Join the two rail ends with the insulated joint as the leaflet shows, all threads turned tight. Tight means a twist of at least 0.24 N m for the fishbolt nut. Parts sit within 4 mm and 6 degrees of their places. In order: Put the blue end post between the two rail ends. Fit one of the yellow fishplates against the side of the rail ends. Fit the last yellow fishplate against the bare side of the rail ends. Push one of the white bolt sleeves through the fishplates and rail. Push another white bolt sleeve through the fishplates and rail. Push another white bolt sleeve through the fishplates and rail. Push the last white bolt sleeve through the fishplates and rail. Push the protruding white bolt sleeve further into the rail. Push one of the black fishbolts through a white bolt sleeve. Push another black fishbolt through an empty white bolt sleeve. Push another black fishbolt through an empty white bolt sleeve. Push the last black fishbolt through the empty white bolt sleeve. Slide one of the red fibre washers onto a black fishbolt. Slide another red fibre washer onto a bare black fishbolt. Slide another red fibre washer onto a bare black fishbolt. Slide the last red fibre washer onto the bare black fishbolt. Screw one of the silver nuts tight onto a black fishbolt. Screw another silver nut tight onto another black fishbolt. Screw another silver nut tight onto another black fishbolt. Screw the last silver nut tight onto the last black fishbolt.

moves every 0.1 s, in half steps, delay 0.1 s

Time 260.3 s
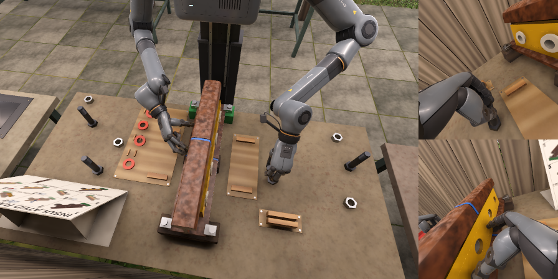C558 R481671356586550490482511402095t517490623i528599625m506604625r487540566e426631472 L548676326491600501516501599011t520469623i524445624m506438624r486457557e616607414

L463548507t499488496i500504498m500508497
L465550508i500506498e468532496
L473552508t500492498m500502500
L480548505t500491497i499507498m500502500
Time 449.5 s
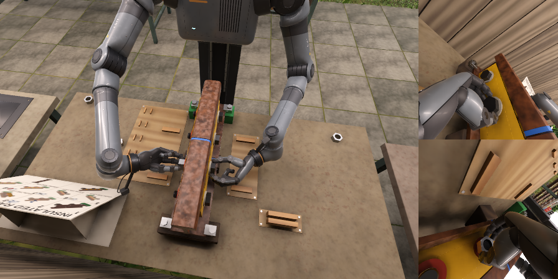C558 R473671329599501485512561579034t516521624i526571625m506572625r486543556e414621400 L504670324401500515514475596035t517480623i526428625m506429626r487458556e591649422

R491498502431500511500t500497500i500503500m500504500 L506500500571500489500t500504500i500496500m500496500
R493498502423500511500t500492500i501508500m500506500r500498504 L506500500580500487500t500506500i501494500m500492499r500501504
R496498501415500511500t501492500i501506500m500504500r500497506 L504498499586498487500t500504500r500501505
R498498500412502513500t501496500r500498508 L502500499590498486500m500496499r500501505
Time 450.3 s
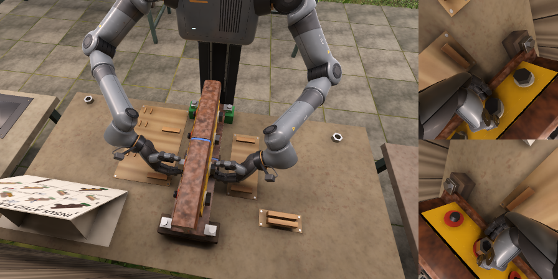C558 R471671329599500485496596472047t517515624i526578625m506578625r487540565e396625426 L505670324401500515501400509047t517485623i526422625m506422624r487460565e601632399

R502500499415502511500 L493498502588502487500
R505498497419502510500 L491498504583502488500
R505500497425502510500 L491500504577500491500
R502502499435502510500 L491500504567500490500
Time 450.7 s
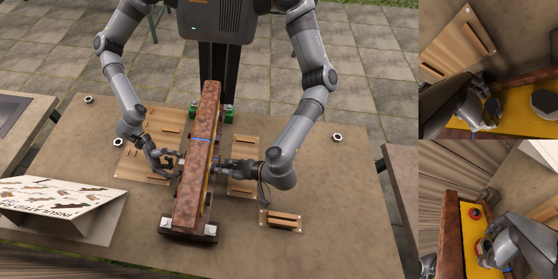C558 R472670329599500485489561421047t517515624i526578625m506578625r487540567e399633438 L504670325401500515492415448047t517485623i526422625m506421625r487460566e591627386

R500502500461502507500 L495500503539502493500
L498498501513502499500
hold
L500500500
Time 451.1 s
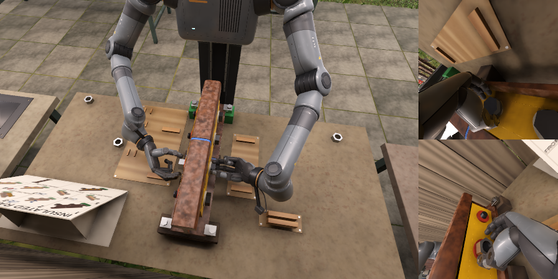C558 R472670328599500484486540409047t517515624i526578625m506578625r487540567e406640443 L504670325401500516489430429047t517484623i526422625m506421625r487460566e583626380

hold
hold
R502498500
R504498499 L500502500
hold
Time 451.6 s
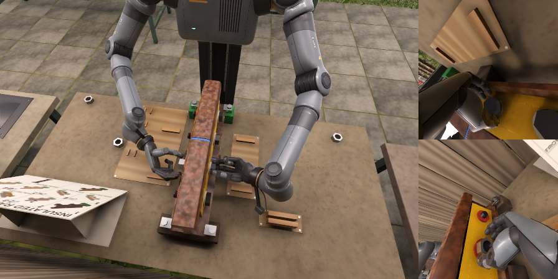C558 R472670328599500485486540410047t517515624i526578625m506578625r487540567e406640443 L504671325401500516489430430047t517484623i526422625m506421625r487460566e583626380

hold
hold
R501500502502500499500t500505500i499495500m500495500 L499498498498500500500t500495500i499506500m500505500
R501500502504500499500 L499498498496500501500
R501500502506500500500t500505500i499494500m500495500 L499500498494500500500i499506500m500505500
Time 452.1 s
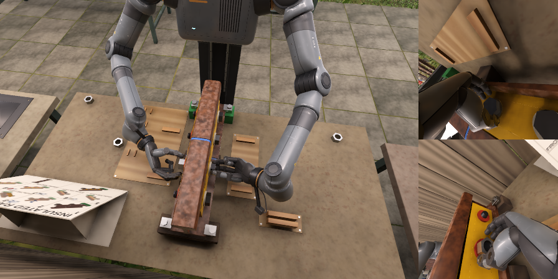C558 R473670328599499485486541410043t517517624i526576625m506576625r487540567e405640443 L504671325401500516489429430042t517483623i526424625m506424625r487460566e583626380

R501500502506500500500t500504500i499494500m500495500 L500500500494500500500t500501500i499506500m500505500
R501500502506500500500t500504500i499494500m500495500 L500500500494500500500i499506500m500505500
R501500502504500499500t500504500i499494500m500495500e489490495 L500500500494500500500i499506500m500505500
R501500502504500499500t500505499i500496499m500497499e489490493 L498498500494500500500i500501499m500505500
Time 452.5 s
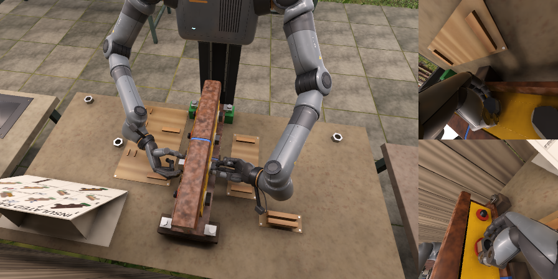C558 R473670329599500484486545412034t517520624i526570625m506571625r487540567e404639442 L503671325401500516489426433036t517482623i526430625m506429625r487460566e584626380

R502498500506500500500t502518496i499491498m500492497r500500498e491494494 L498498500495500503500m500505500
R502498500506498500500t503530491i499486496m500487495r500500497e495494495 L500498500495500503500t500498500i500504499m500501499
R500500500509498498500t504533489i499484495m500485494 L500498500489498501500t501486498i499510498m500506497r500500499
R500500500530500495500t504533489i499482495m500483494r500500497 L500498498468498504500t501476495i499514497m500510495r500500497
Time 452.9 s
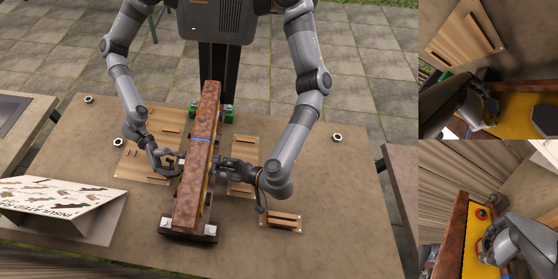C558 R473670329599500485487549414031t516522624i525568625m506570625r487540565e402637441 L503671325401500516490424436035t517483623i526431624m506432625r487460566e585626381

R501500502551500492500r500500497 L500498498447500507500t501476495i499513497m500512496
R501500502567500490500 L500498500432500509500t501477494i499512497m500514495r500500497
R502502500575500488500r500500497 L500498500424500514500m500515495r500500497
R502502500582500488500 L500498500418500514500t502475494i499513496m500516494e549518558
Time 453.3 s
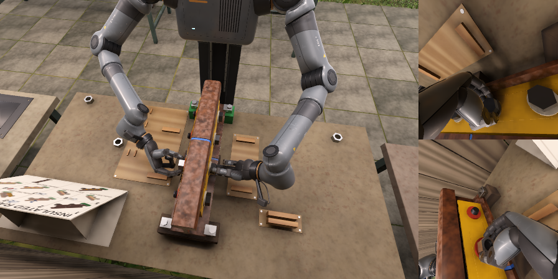C558 R473671329599500485490575434030t516523623i525568625m506570625r487540562e397630436 L503671324401501516494406466031t517480623i525434625m506431625r487459563e592629387

R501502502586500487500 L500496500414500513500t502473492i499515495m500517493r500500497
R501502502588500485500i499482494r500501497 L500498502410500514500t503469491i499516495m500519492r500500497
R502500500588500485500 L500500502409500516500
R501500502588498487500 L501500502411500517500r500499498
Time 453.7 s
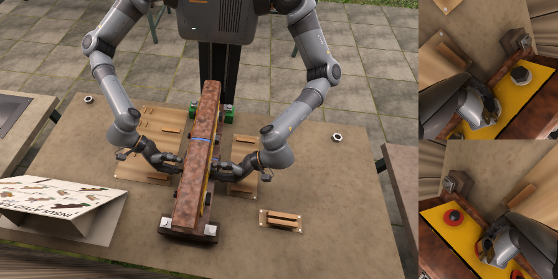C558 R473671329599499484499600490030t516523623i525568625m506570625r487541559e397624424 L503670324401501516503404528030t517479623i525435625m506431625r487459560e601633400

R501500502586498487500 L501500504413500517500r500499498
R502500500582498488500t505533489r500501499 L501500504416500516500
R501500502578498487500 L501502504420500515500
R503500503571500489500 L501502504427500512500t502471490i499517494r500499499
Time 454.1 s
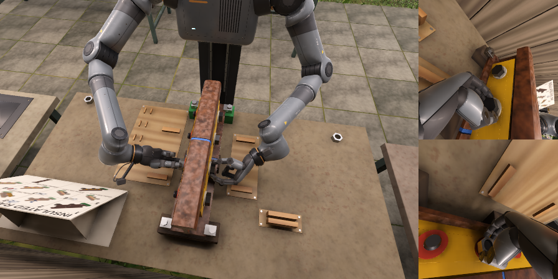C558 R473671329599500484508585552030t516522624i525568625m506570625r487542557e405621409 L503670324401501516513441580030t518478623i525434625m506431626r487458557e600641413

R503500503560500491500 L501502504437498511500
R501500502537498493500 L501502504461498507500
R502500500 L501504504484500504500
R502498500502500500500
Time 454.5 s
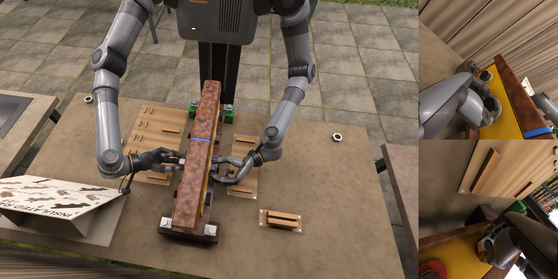C558 R473671329599500485513555582030t516522624i525568625m506570625r486542556e415620399 L503669324401501514514482597030t518478623i525434625m506431626r486458556e591649421

hold
L501504502502502500500
Rt504525493i499487496m500488496 Lt500478494i499513496m500515494
R502500500498500501500t501509499i500495499m500496499 L501504502504502501500t500492499i500504499m500505498
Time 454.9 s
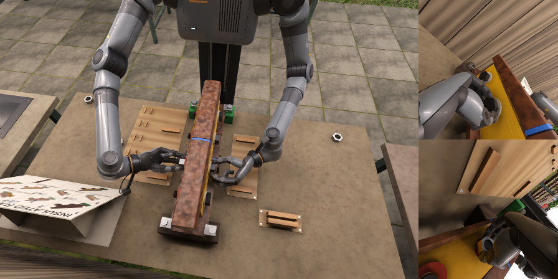C558 R473671329599500485513554583030t516522624i525568625m506570625r486542556e415620399 L503669324401501514514484598030t518479623i525434625m506431626r486458556e590649421

R500500500496500501500t500499500i500501500m500501500 L501504502506502500500t500501500i500499500m500499500
R500500500494500500500t500499500i500501500 L501504502508502500500t500501500i500499500m500498500
R500500500489500501500t500499500i500502500m500502500 L501504502513500499500t500501500i500498500m500498500
R498500500470500505500t500498500i500502500m500502500 L504502501534500494500t500502500i500498500m500497500
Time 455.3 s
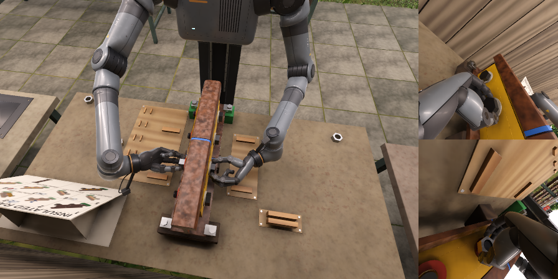C558 R473671329599500485513558581034t516520624i526570625m506571625r486542556e415620400 L503669324401500515515480597034t518480623i525432625m506429626r486458556e591649421

R494500500448500509500t500495500i501506500m500506500r500499502 L506502500560500491500t500505500i501494500m500494500r500501502
R492498500433502510500t500493500i501509500m500507500r500499505e441500555 L506500500575500488500t500507500i501490499m500493499r500501505
R493496502427502510500t500496500i501506500m500505500r500498506 L506500500583500488500t499504500i501490499r500501505
R496498501422500513500t500499500r500498506 L505500497590500486500t499500500i500495499r500501505
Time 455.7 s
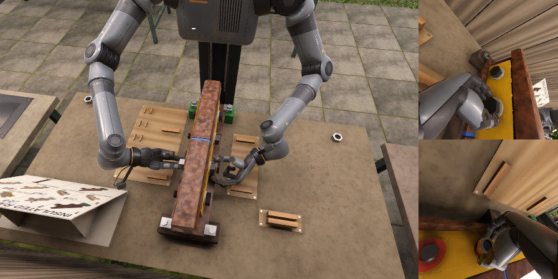C558 R472671329599500484508589546048t516514624i526578625m506578625r487541561e403621411 L505670324401500515511433573048t518486623i526422625m506422625r487459560e603638411

R498498500416500514500r500499505 L502502499597500485500i500499500r500501505
R498498500412500515500r500500504 L500502498601498484500i500502500r500501505
R498498500410502514500t500501500 L498502501603500485500e475462421
R500498500412502513500 L495502503603500485500
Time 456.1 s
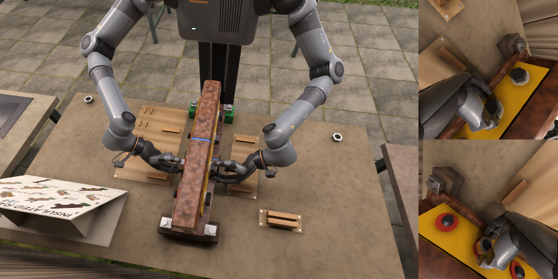C558 R472671329599500485497599483047t517515624i526578625m506578625r487540566e396624425 L506671324401500515501400510046t517485623i526421624m506423624r487460566e602629396

R500500500412502513500 L495500503601500484500
R502500499416502514500 L493498502596502487500
R504500499420500513500 L491498502592502488500
R504502499427500510500 L491500504583500488500
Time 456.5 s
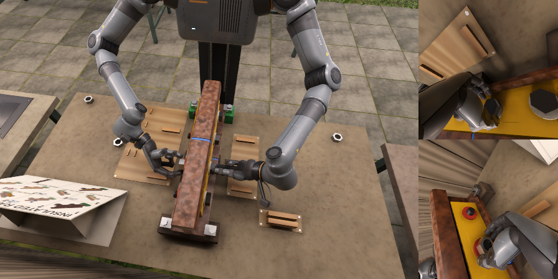C558 R473670329599500486489569429047t517515624i526578625m506578625r487540566e397631437 L505671324401500515491419442047t517485623i526422624m506422625r487460566e589625381

R502502499436502508500 L491500504573500490500
R502502500459502506500 L495498503547502493500
hold
L500500502502500500500
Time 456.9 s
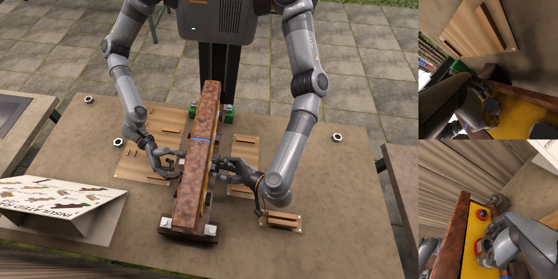C558 R473670329599500485486544411047t517515624i526578625m506578625r487540566e403639442 L504671325401500516487445418047t517485623i526422624m506422625r487460566e578623376

R500500500500500500500 L500500500
R500500500
hold
Rt500503500i500497500m500497500 Lt500498500i500502500m500502500
Rt500505500i499494500m500494500 L498500501498500501500t500495500i500504500m500505500
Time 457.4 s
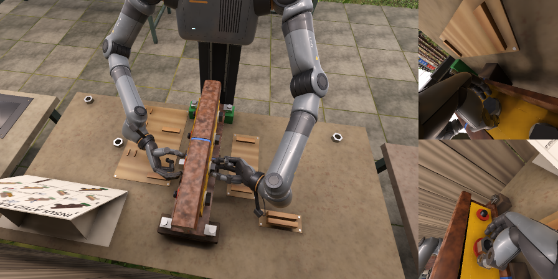C558 R473670329599500485486543411047t517515624i526578625m506578625r487540566e404639442 L504671325401500515487445418047t517485623i526422624m506422625r487460566e578623375

R502500500504500499500t500505500i499494500 L498500501496500501500i500504500
R502500500506500500500t500505500i499493500m500494500 L500500500494500500500t500496500i500504500m500505500
R502498500506500500500t500505500i499493500m500494500 L500500502494500500500t500497500i500504500m500505500
R502498500504500499500t500501500i499493500m500494500 L500500502494500500500t500497500i500504500m500505500
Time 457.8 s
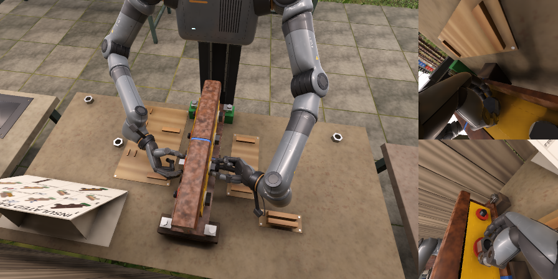C558 R473670329599500485486546412035t516520624i526571625m506572625r487540566e402638442 L504671325401500515488442420037t517480623i526426624m506427625r487460566e579623376

R502500500505500497500t501505499i500496499m500497499e493492494 L498500501494500500500t500501500i500504500m500505500
R502500500504500499500t502518496i499491497m500492497r500500498 L498500501494500500500i500504500m500505500
R502498500506498500500t503530491i499486495m500487494r500500497 L498500501493500502500t500495499i500501500m500502499
R501498502506498500500t504534489i499484495m500484494 L498498500493500502500t501481496i500506498m500506497r500500498
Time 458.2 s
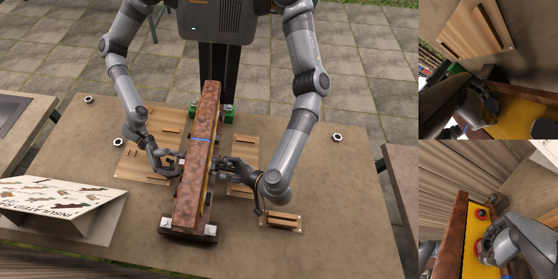C558 R473671329599500484487549414032t516521624i525568625m506570625r487540566e401637441 L503671325401500515488439422034t517481624i526430625m506432625r487460566e580623377

R500500500509500498500r500500497 L498498500491500502500t502469491i499511497m500511495r500500497
R500500500526500494500t505533489i499483495m500483494r500500497 L500500500470500503500t502468490i499514496m500514495
R501500502550500492500 L500500500444500508500i499515496m500515495r500500497
R502500500565500490500t506533489r500500497 L500500500427500512500t502470490r500500497
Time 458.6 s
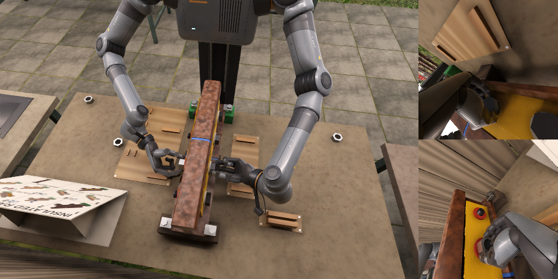C558 R474670329599499485488558419030t515522624i525568625m506570625r487540562e399634439 L503671325401500516489430430029t518477623i526431624m506432624r487460564e583624378

R502500500573500490500 L500500500417500512500m500516494
R502500500580500487500 L500500502410500514500r500500497e565514560
R502500500584500486500r500501498 L500500502405500515500
R502500500586500487500 L500500500401500514500
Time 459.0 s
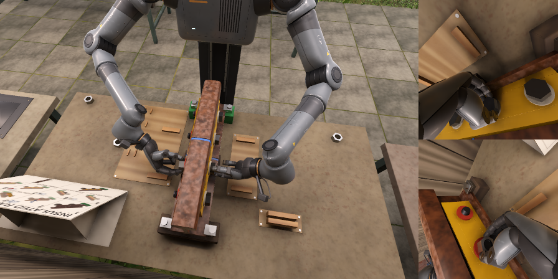C558 R474671329599499484495594467030t516522624i525568625m506570625r487540559e396624427 L503670324401500516498401489028t518477623i525432624m506432624r487460560e599628392

R502500500588498487500 L500502500399500516500i499512497r500499498
R502500500588498485500r500501499 L500502502401500516500
R502500500584498484500 L500502502403498517500
R502500500578500487500 L500502502408498514500t500469490r500499499
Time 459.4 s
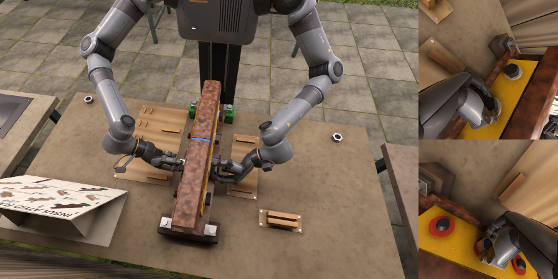C558 R474671329599500484504597522030t516522624i525568625m506570625r487541558e400622416 L503670324401500516508414550028t519477623i525432624m506432624r487459558e604633403

R502498500573500488500 L500502502416500514500
R502500500569498489500 L500504502423500511500
R502500500563498489500 L500504500427498512500m500515494r500499499
R502500500543500492500 L500504500449498508500
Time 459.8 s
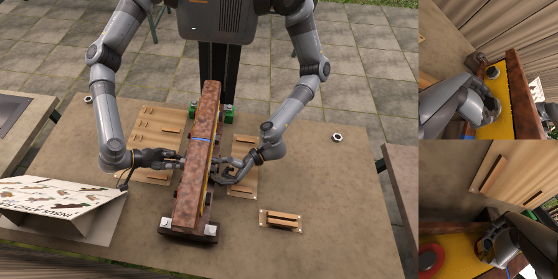C558 R474671329599500484511570571030t516522624i525568625m506570625r487542557e410620403 L503670324401500516514460591028t519477623i525432624m506432624r487458557e599642415

L500506500476498504500
L500506500494500500500
R502500499500500500500 Lt499470489
hold
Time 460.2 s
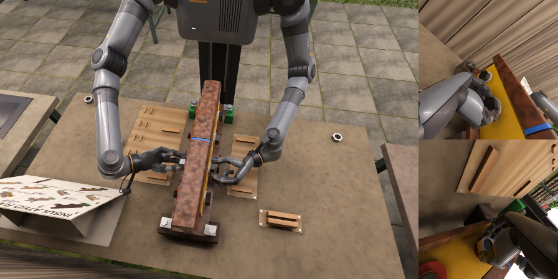C558 R474671330599501485513555583030t516522624i525568625m506570625r487542557e415620399 L503669324401500515515483597028t519477623i525432624m506432624r486457557e592648420

Rt505530491i499484496m500485495r500501499 Lt499473492i499512497m500513495
R500500500498500500500t502514497i499493498m500493498 Lt499487497i500505499m500506498
R500500498496500499500t500499500i500501500m500500501r500499500 L500506500504500499500t500501500i500499500m500500501
R500500498494500500500m500501500r500499501 L500506500507500498500t500501500m500499500
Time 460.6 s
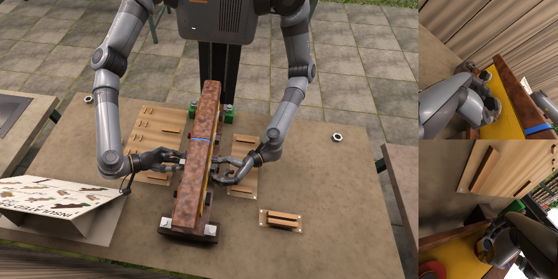C558 R474671330599500485512555582031t517522624i525568625m506570625r486543556e415620399 L503669324401500515515483597029t519477623i525432624m506432624r486457557e592648420

R500500498494502500500t500499500i500501500m500502500 L500504500507500498500t500501500i500498500m500498500
R498500500477502502500t500498500i500502500m500502499 L502504500526500496500t500501500i500498500m500498500
R494500500453500507500t500496500i500503500m500504500 L504502499551500492500t499503500i500497500m500496500
R491500502435500512500t500493500i501509500m500507500r500499504e442498551 L507500498569500489500t498507500i501492500m500492500r500502504
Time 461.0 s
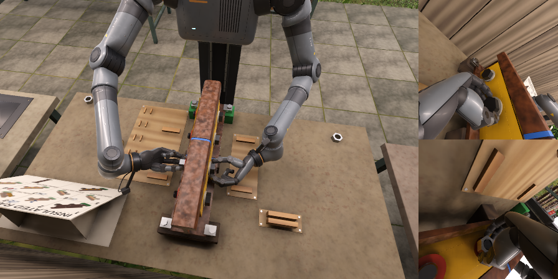C558 R474671329599500484512566574036t517519624i526572625m506573625r487542557e412620401 L503670324401500515514468594035t519480624i526428625m506430625r486457557e595646418

R491500502429500513500t500496500i501509499m500505500r500499505 L509500498577500489500r500501505
R493500502422500513500i501505500r500498506 L506500500586500487500t498503500i500496500r500501505
R496498499416502514500r500499505 L502500500593498484500t499500500r500501506
R498498500412502513500i500498500r500500504 L500502500597498483500r500501505
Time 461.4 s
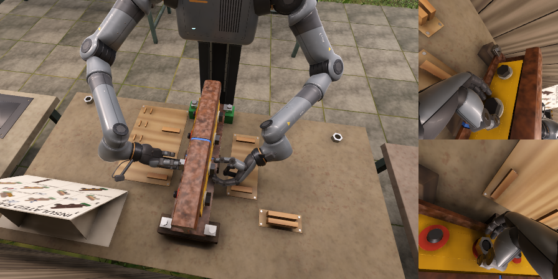C558 R472671329599500485504596528048t517515624i527580625m506578625r487540563e401621413 L505670324401500516509420560047t517486624i526422624m506423624r487459562e606633407

R498498500410500514500t500501500 L498504501601500484500t500499500r500501504
R498500500410500514500 L495502503600500486500m500498500
R500500498410502512500r500500501e492526562 L495500503599500486500m500497501r500500501
R502500499415502511500 L493500504594500487500
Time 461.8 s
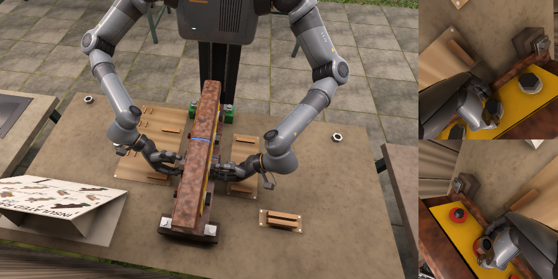C558 R472671329599500486494592462046t517515624i526578625m506578625r487540566e395625428 L505671324401501515498400492046t517485624i526422625m506423624r487460566e602626393

R504500501417502512500 L491496504592502488500
R504502499423502511500 L491498504585502491500
R504502499431502511500 L491498504577500491500m500501500
R502502499450502508500 L493500504553500493500
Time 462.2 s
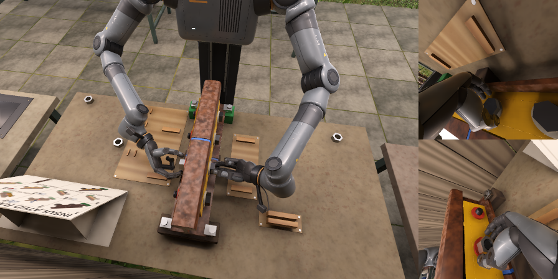C558 R473670329599500485487549414046t517515624i526578625m506578625r487540567e401636441 L504671325401500515489431428047t517485624i526422625m506421625r487460567e584623378

L496498501523502498500
R501500502494500500500
L500500502500500500500
hold
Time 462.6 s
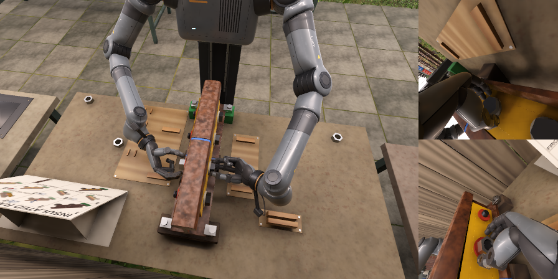C558 R474670329599499484486540409046t517515624i526578625m506578625r487540567e404640443 L503670325401500516487439422047t517485624i526422625m506422625r487460567e580622376

Rm500499500 L500500500t500499500m500501499
R500500500502500500500t500505500i500495500m500495500 L498500500498500501500t500495500i500505500m500506499
R500500500504500499500 L498500500496500501500
R500500500506500500500t500505500i500495500m500495500 L500500500494500500500t500495500
